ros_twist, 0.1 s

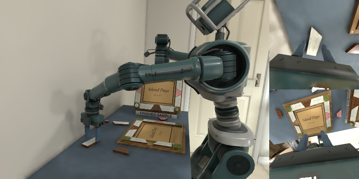R 296 -88 307, 0 0 -100, -1 -100 0, 44. L 575 155 30, 0 0 -100, -96 29 0, 54. Base. Camera 170 929 430, 25 -95 -18, -97 -26 4

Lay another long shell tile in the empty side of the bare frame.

right_twist: {linear: {x: 0.000, y: 0.000, z: 0.000}, angular: {x: 0.00, y: 0.00, z: 0.00}}
right_gripper: {position: 0.044}
left_twist: {linear: {x: -0.001, y: 0.003, z: -0.040}, angular: {x: 0.00, y: 0.00, z: 0.00}}
left_gripper: {position: 0.054}
cmd_vel: {linear: {x: 0.000, y: 0.000}, angular: {z: 0.00}}
